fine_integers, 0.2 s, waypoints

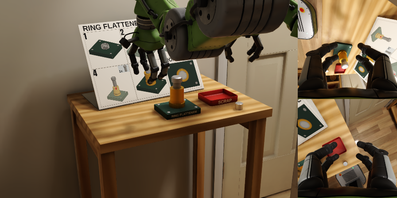R 515 -237 159, 35 -19 -92, -48 -88 0, 48, tips 18 -33 147, 18 32 147, -18 32 147, -18 -32 147. L 506 110 153, 25 -10 -96, 95 20 22, 49, tips 18 33 146, 18 -32 146, -18 -32 146, -18 32 146. Base. Camera -423 559 448, 85 -41 -34, -44 -90 -3
51498,-23750,15867,28898,-7386,5979,4827,1842,-3259,14670,1842,3168,14663,-1842,3167,14663,-1842,-3168,14662,50581,10971,15285,18307,22264,1184,4888,1843,3277,14649,1842,-3210,14624,-1842,-3212,14624,-1842,3210,14624,0,0,0

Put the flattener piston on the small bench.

51447,-23702,15897,28899,-7381,5984,4886,1842,-3291,14724,1842,3194,14682,-1842,3194,14682,-1842,-3194,14681,51064,7227,15818,25311,13619,3057,4946,1843,3259,14646,1842,-3331,14689,-1842,-3332,14689,-1842,3332,14689,-5,46,-8
